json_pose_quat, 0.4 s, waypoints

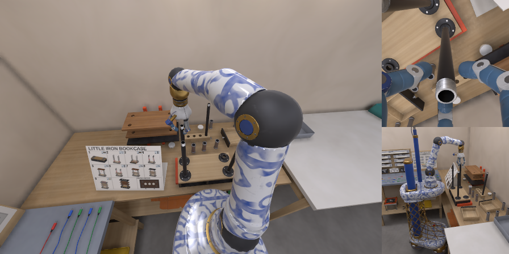R 452 143 1157, -1 1 -100, 90 44 0, 35, tips 0 -25 147, 22 13 147, -22 13 146. Base. Head -6 46. Camera 20 143 1609, 69 -7 -72, -10 -100 0
{"arm": {"position": [0.452, 0.143, 1.157], "rotation": [0.005, -0.528, -0.850, -0.002], "gripper": 0.035, "thumb": [0.000, -0.025, 0.147], "index": [0.022, 0.013, 0.147], "middle": [-0.022, 0.013, 0.146]}, "base": [0.000, 0.000, 0.000], "head": [-0.100, 0.798]}

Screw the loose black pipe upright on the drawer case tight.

{"arm": {"position": [0.453, 0.142, 1.156], "rotation": [0.004, -0.133, -0.991, -0.003], "thumb": [0.000, -0.026, 0.146], "middle": [-0.022, 0.012, 0.146]}}
